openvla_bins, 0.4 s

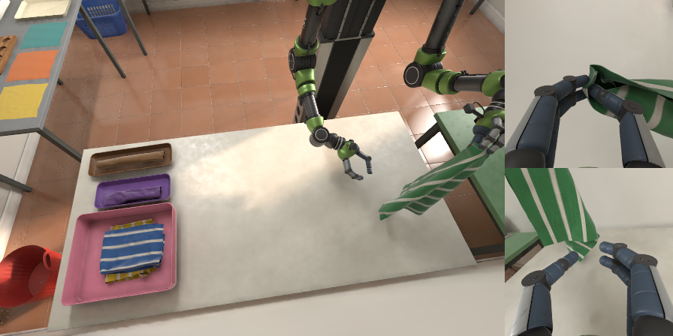R 455 23 975, 50 85 -19, -87 49 -9, 30, tips 0 -24 145, 12 23 146, -12 23 146. L 617 -52 635, -60 67 -43, -11 46 88, 0, tips 0 5 142, 12 -7 145, -12 -7 145. Base. Camera 1057, -1 -44 -90

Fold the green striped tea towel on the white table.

151 121 148 110 121 133 54 128 128 128 128 127 129 128 126 128 129 122 100 120 121 129 0 128 128 128 128 128 128 128 128 128 128 128 128
